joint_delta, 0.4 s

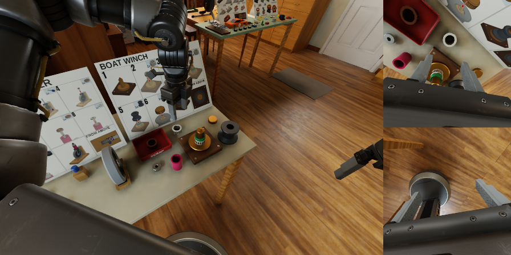R joints 127 52 -107 134 -84 25 170, 392 -323 939, 0 0 -100, 0 -100 0, 110. L joints 121 25 -117 106 -69 24 65, 513 199 908, 0 0 -100, 97 -24 0, 58. Torso joints 593. Base. Head 18 48. Camera 125 26 1287, 64 21 -74, 31 -95 0

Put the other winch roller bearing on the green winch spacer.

R499501500502501497501500 L426518464493537417475500 T502 B500500500 E500500
